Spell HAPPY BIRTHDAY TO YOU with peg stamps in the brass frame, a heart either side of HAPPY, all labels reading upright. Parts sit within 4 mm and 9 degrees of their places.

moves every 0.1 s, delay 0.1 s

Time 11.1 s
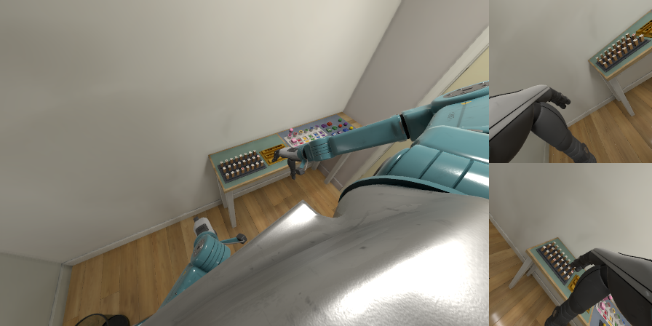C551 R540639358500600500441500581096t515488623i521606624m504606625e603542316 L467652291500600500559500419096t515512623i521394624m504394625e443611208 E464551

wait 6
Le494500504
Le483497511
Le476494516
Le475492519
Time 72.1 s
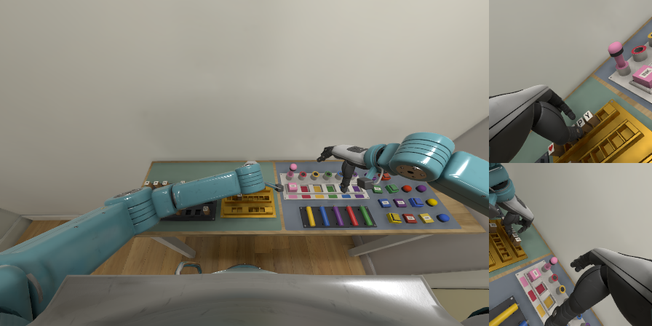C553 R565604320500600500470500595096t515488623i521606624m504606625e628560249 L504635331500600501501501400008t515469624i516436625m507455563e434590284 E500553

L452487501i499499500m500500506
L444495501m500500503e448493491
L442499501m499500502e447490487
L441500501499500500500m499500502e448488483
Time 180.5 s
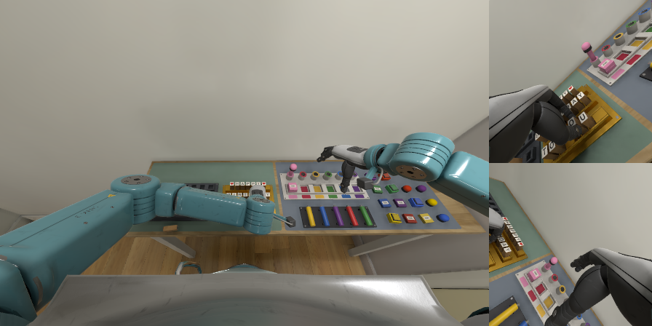C553 R566604320500600500470500595096t515488623i521606624m504606625e628560249 L510640308500600500501500400004t515467624i516441625m507455563e437585289 E500553

hold
hold
hold
L500500500t501493498i501506498
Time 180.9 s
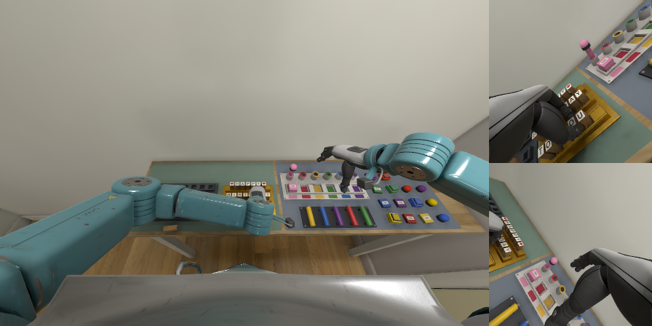C553 R566604320500600500470500595096t515488623i521606624m504606625e628560249 L510642308500600500501500400004t515467624i516441625m507455563e437585289 E500553

L500501500t501500500i500501500
L500500500t500501500i500499500
L500498500t500502500i500499500
L500494500t500502500i500498500
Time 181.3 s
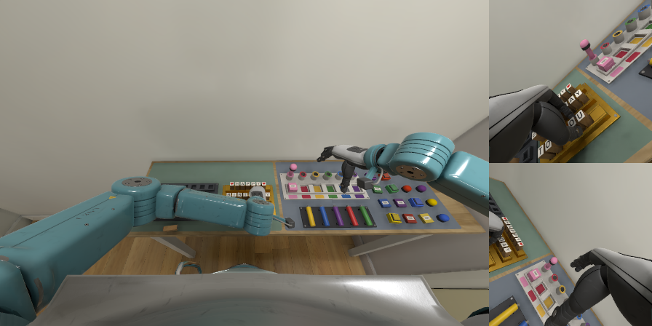C553 R566604320500600500470500595096t515488623i521606624m504606625e628560249 L510642308500600500501500400006t515469624i516440626m507455563e437585289 E500553

L499489500t500502500i500497500
L499481500t500505500i500494500m500501504
L498476499500500501500t500504500e500490508
L487476497500499503500m499501508e494489509
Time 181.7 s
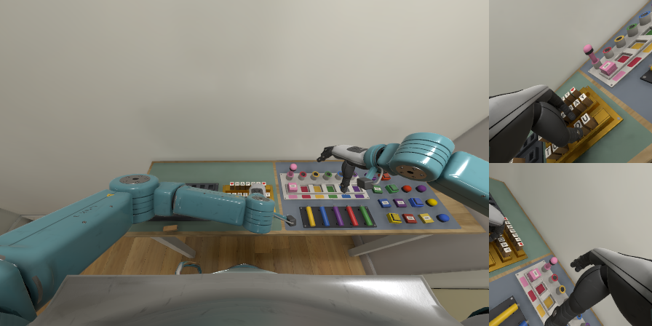C553 R566604320500600500470500595096t515488623i521606624m504606625e628560249 L509636308500600500501500400011t515472624i516436625m507456565e436584290 E500553

L473479495500499506500e486490507
L460488492499498512500e482493504
L453498490498498517500m500500502e484495501
L450504489498498520500i499500500m500500502e485495502
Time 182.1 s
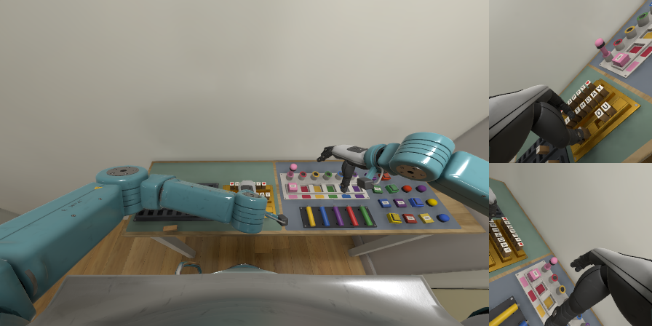C553 R566604320500600501470500595096t515488623i521606624m504606625e628560249 L496629305488599499503500400014t515474624i516433626m506457571e431580292 E500553

L450506489498498520500m500500502e490478513
L450506489499497520500m500500502e498461523
L448506490499497520500e503456523
L448506489498497520500e505463518
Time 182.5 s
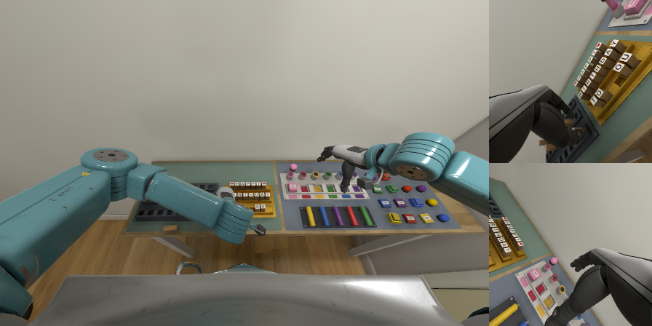C553 R566604320500600501470500595096t515488623i521606624m504606625e628560248 L474631301462592497506499400014t515474624i515433626m506457573e427572297 E500553

L448506489498497520500m500499501e506472512
L449506489498497521500e508480508
L450507490498497521500e508487505
L454511491498497519500e508496502
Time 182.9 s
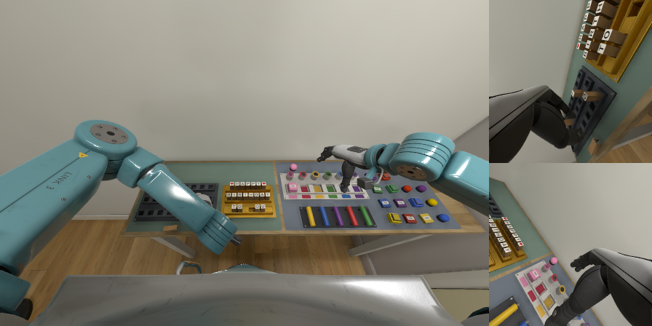C553 R566604320500600501470500595096t515488623i521606624m504606625e628560249 L452633296437577493510499401014t515474624i515433626m506456574e428559303 E500553

L460516492499497517500e508505499
L471521494499498512500e506513496
L482524496499499507500e503516495
L491521498
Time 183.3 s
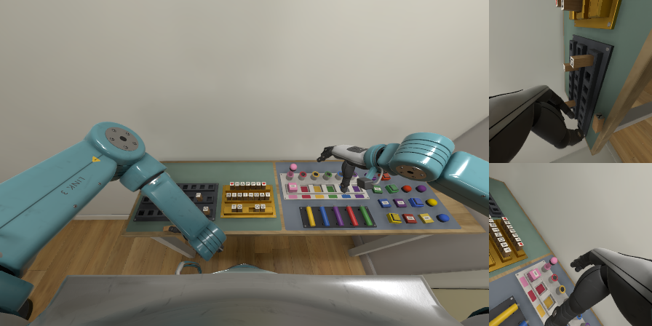C553 R566604320500600500470500595096t515488623i521606624m504606625e628560249 L436639293423563489514500401014t515474624i515433626m506456574e431560303 E500553

L498516500
L501509500
hold
L500500500
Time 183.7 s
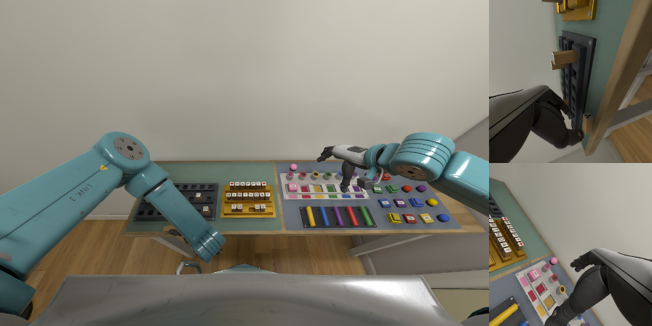C553 R566604320500600500470500595096t515488623i521606624m504606625e628560249 L435645292422561489514500401014t515474624i515433626m506456574e432565301 E500553

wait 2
L500504500
L500508499e498509496
L500512499500501500500e497513494
L500513499500502500500e496513493
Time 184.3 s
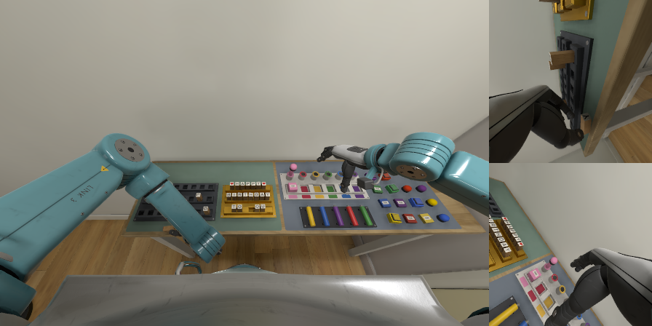C553 R566604320500600500470500595096t515488623i521606624m504606625e628560249 L435646292422561489514500401014t515474624i515433626m506456574e432566300 E500553

L500512500e496511494
L500508500500501500500e496509495
L500504500
hold
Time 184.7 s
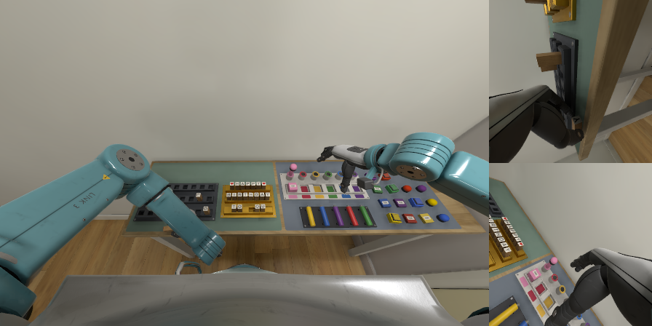C553 R566604320500600500470500595096t515488623i521606624m504606625e628560249 L435651292422561490512500401014t515474624i515433626m506456574e430571298 E500553

L500501500
hold
Li501499500
Lt500496500i501506500
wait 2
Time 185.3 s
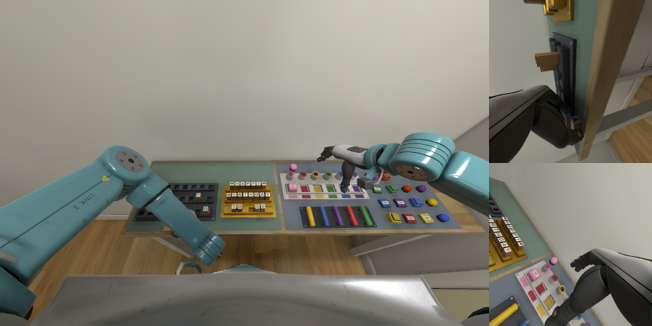C553 R566604320500600500470500595096t515488623i521606624m504606625e628560249 L435652292422561491512500401012t515472624i515435626m506456574e430572298 E500553

Lt500497500i500506500
Lt500497500i500505500
Lt500497500i501506500
Lt500499500i501504499
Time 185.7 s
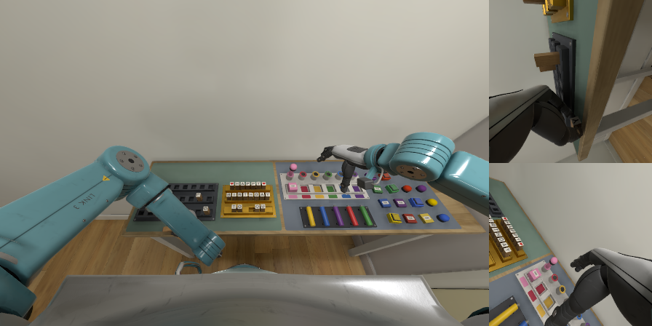C553 R566604320500600500470500595096t515488623i521606624m504606625e628560249 L435652292422561491512500401006t515469624i516441626m506456574e430572297 E500553

Lt500493498i501509497m500500498
Lt501486495i502514494m500500497
Lt501484495i502514494m500500497
L500498500t502483495i503515494m500500497
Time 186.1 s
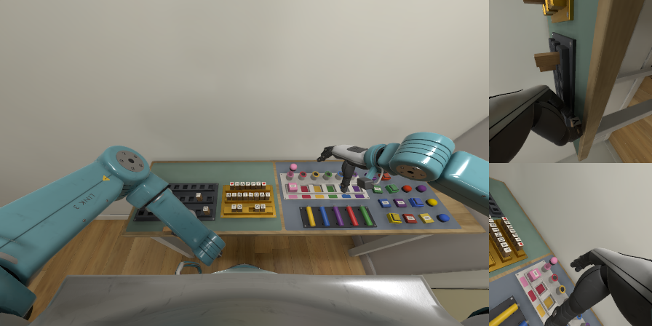C553 R566604320500600500470500595096t515488623i521606624m504606625e628560249 L435652292422561491512500401004t515469624i516443625m506456572e430572297 E500553

L500495500m500500497e495500499
L500493500m500500497
L499492500m500500497
L499491500
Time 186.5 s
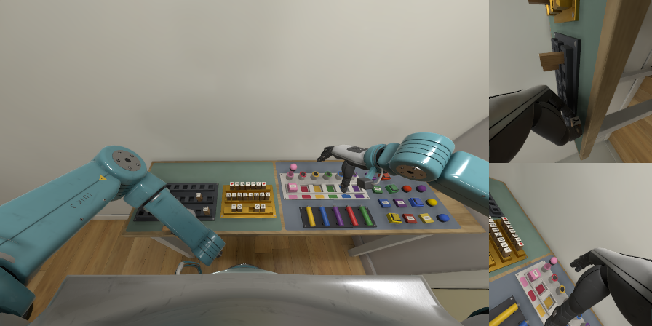C553 R566604320500600500470500595096t515488623i521606624m504606625e628560249 L435650292422562491512500401004t515468624i517443625m506456569e428571297 E500553

L500490500m500500497e501492504
L500490500500501499500e501491505
L500490500498502498500e495491504
L499490500496505495500m500500497e487488503
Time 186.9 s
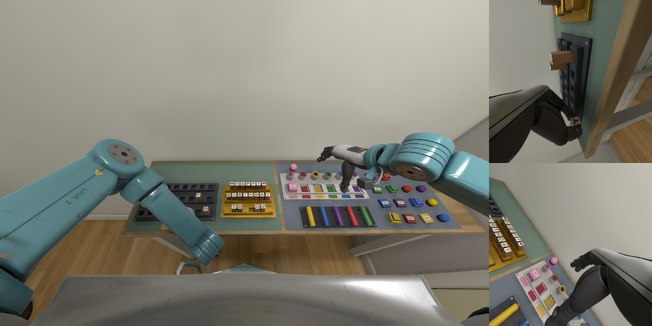C553 R565604320500600500470500595096t515488623i521606624m504606625e628560249 L435645292422562491511500401004t515468624i517443625m506456566e428568299 E500553

L499490500493508492500
L499490499490510490500
L499489500489511489500
L499489500490512488500e470472500
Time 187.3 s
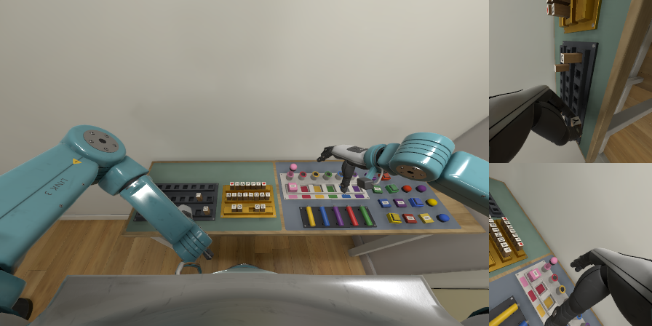C553 R566604320500600500470500595096t515488623i521606624m504606625e628560249 L435641292429570493498488401004t515468624i517443625m506456563e421561301 E500553

L498490500490511488500e461478492
L498490500489511489500e453482485
L498489501490511489500e450484479
L499489501490512488500e450486473
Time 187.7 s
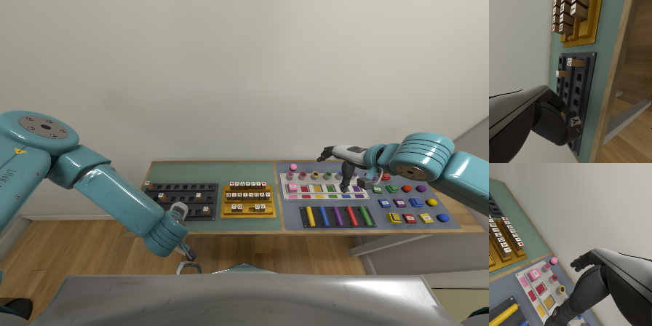C553 R566604320500600500470500595096t515488623i521606624m504606625e628560249 L435637292441580492478475406004t515468624i517443625m506456563e406551298 E500553

L499490501490512488500t503484495m500499499e451487468
L499490502490511488500e455488465
L498490503489511488500e460490462
L498491504489511488500e466492463
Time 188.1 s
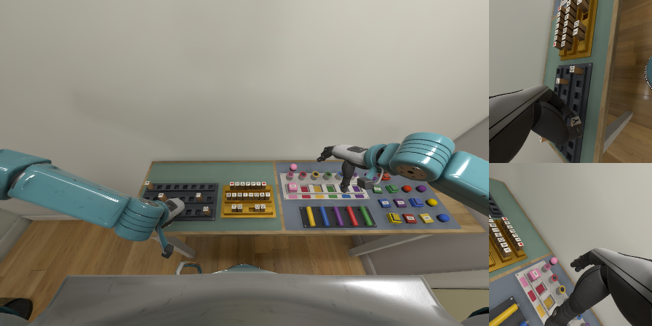C553 R566604320500600501470500595096t515488623i521606624m504606625e628560249 L435633292454588489458467415004t516468624i517443625m506455562e386545285 E500553

L498491505490512488500e473494465
L499492505490512489500e478496470
L499492506490512489500e484498475
L499494508490512488500e490496483
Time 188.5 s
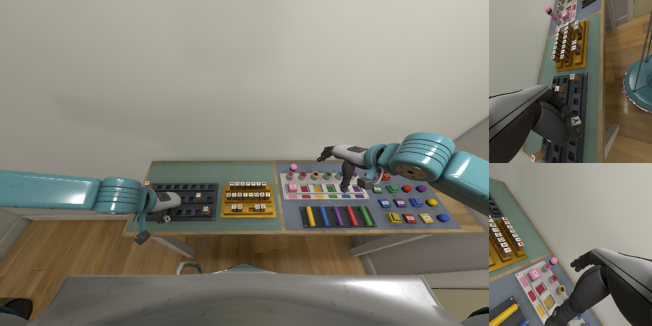C553 R566604320500600501470500595096t515488623i521606624m504606625e628560249 L435630294466592482439464429004t516468624i517443625m506455562e374543271 E500553

L499495510490512488500e494493491
L499497510489511488500e499494499
L500498510489511489500
L500499510490512489500
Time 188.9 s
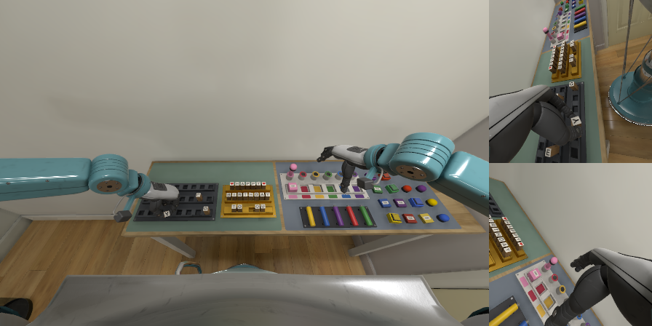C553 R566604320500600500470500595096t515488623i521606624m504606625e628560249 L435628298479594472423467446004t516468624i517443625m506455562e371541267 E500553

L500500511490512488500
L500502510489512488500
L500502510489512488500
L500503510490512488500
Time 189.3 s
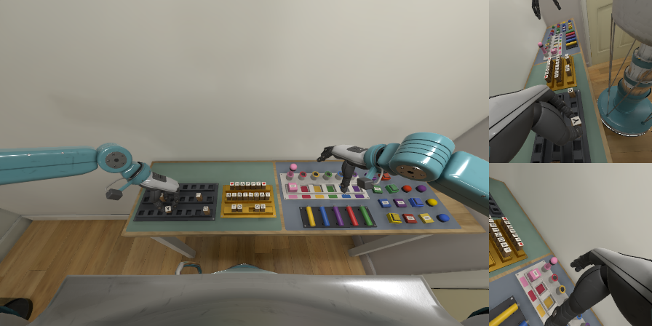C553 R566604320500600500470500595096t515488623i521606624m504606625e628560249 L435628302489591461410474465004t516468624i517443625m506455562e374541271 E500553

L500504510490512488500t503484495i501515495
L500506508490512488500
L501508507490511488500
L500509505490511489500
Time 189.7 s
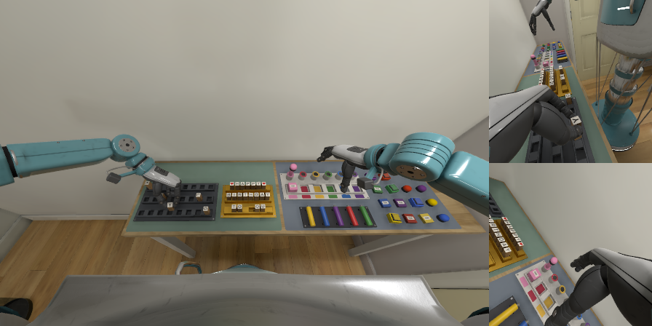C553 R566604320500600500470500595096t515488623i521606624m504606625e628560249 L435630305497586449402487484004t517468624i516442626m506455562e379548277 E500553

L500510504490511490500
L500510502493508492500
L500510501496505495500
L500509500
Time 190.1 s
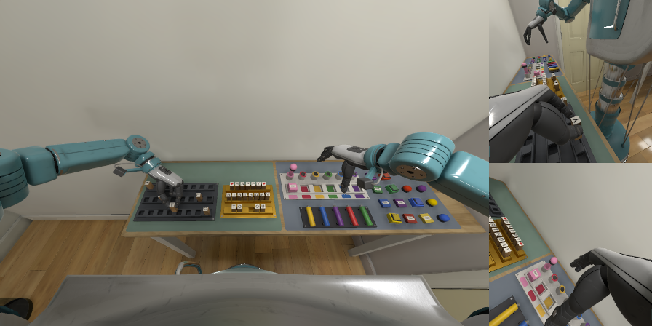C553 R566604320500600500470500595096t515488623i521606624m504606625e628560248 L436634306501579439400499497004t517468624i516442626m506455562e388557284 E500553

L500509500
L500506500
hold
L500501500
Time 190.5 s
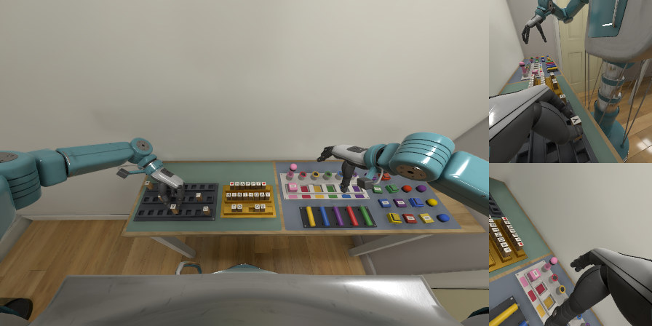C553 R566604320500600500470500595096t515488623i521606624m504606625e628560249 L436637306501579439400500499004t517468624i516442626m506455562e390560285 E500553

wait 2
L500500500500501498500
L500501501501502495500
L501502501501503494500
L501504501501502495500t501485495i503516494
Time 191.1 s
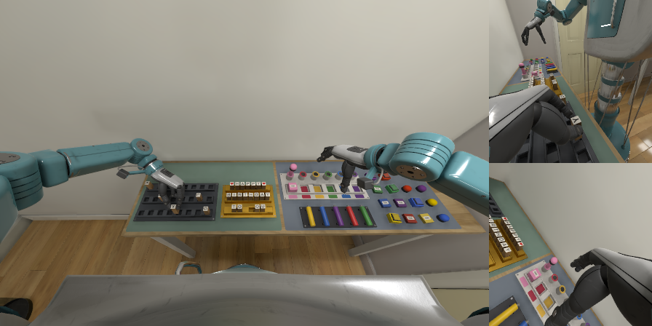C553 R566604320500600500470500595096t515488623i521606624m504606625e628560249 L436637306502579439400503500004t517468624i516442626m506455562e391561285 E500553

L501506500500502497500
L500507500
L500507500
L500508499
